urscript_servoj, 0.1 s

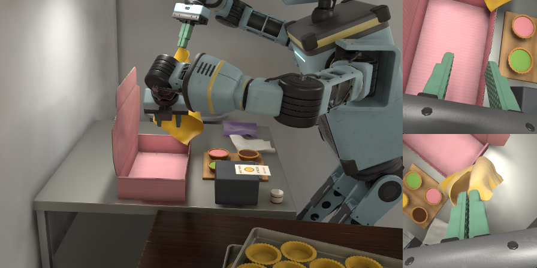R joints 130 15 -73 83 95 -91 21, 531 13 347, 25 30 -92, 77 -64 0, 2. L joints 113 58 -84 81 126 -80 -70, 551 292 182, -1 -64 -77, -100 2 0, 40. Torso joints 432. Base. Camera 460 1450 580, 0 -94 -35, -100 -1 3
servoj([2.2694, 0.2643, -1.2824, 1.4504, 1.6665, -1.5803, 0.3705]) # right
rq_move(250) # right
servoj([1.9666, 1.0054, -1.4652, 1.4063, 2.1958, -1.3962, -1.2209]) # left
rq_move(162) # left
set_torso([0.432])
set_base([0.000, 0.000, 0.0000])

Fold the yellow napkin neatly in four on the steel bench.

servoj([2.2479, 0.3407, -1.2382, 1.4930, 1.6997, -1.5914, 0.2334]) # right
rq_move(244) # right
servoj([1.9608, 0.9991, -1.4577, 1.4384, 2.1929, -1.3709, -1.1911]) # left
